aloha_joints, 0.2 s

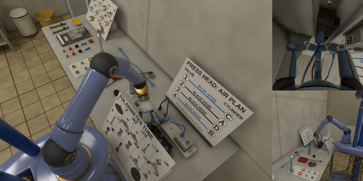R joints -19 50 -5 100 -39 60 69, 477 -39 96, -16 -67 -73, 93 -36 13, 4, tips 0 -11 131, 7 7 133, -7 6 130. Torso joints 594. Base. Camera 160 -317 982, 35 47 -81, 80 -60 0
[-0.339, 0.878, -0.085, 1.746, -0.680, 1.051, 1.198, 0.03, 0.000, -0.011, 0.131, 0.007, 0.007, 0.133, -0.007, 0.006, 0.130, 0.594, 0.000, 0.000, 0.000]

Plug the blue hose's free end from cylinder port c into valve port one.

[-0.340, 0.889, -0.086, 1.743, -0.682, 1.042, 1.203, 0.00, 0.000, -0.006, 0.128, 0.000, 0.000, 0.126, -0.001, 0.000, 0.126, 0.594, 0.000, 0.000, 0.000]
